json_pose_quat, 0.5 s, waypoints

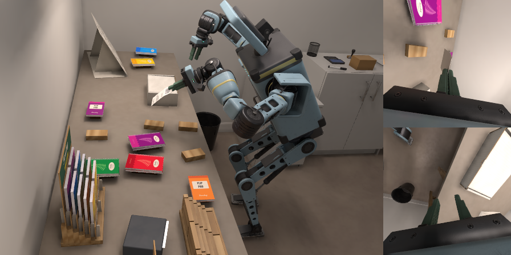R 428 -269 180, 23 0 -97, 74 65 17, 37. L 582 203 212, 85 -7 -53, 53 -6 85, 0. Base. Camera 703 1564 882, -14 -83 -53, -99 10 10
{"right": {"position": [0.428, -0.269, 0.180], "rotation": [0.103, 0.415, 0.903, 0.048], "gripper": 0.037}, "left": {"position": [0.582, 0.203, 0.212], "rotation": [0.353, 0.647, 0.589, 0.332], "gripper": 0.000}, "base": [0.000, 0.000, 0.000]}

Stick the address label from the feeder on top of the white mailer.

{"right": {"position": [0.428, -0.268, 0.180], "rotation": [0.102, 0.415, 0.903, 0.047]}, "left": {"position": [0.582, 0.204, 0.211], "rotation": [0.354, 0.647, 0.589, 0.332]}, "base": [-0.025, -0.033, -0.069]}
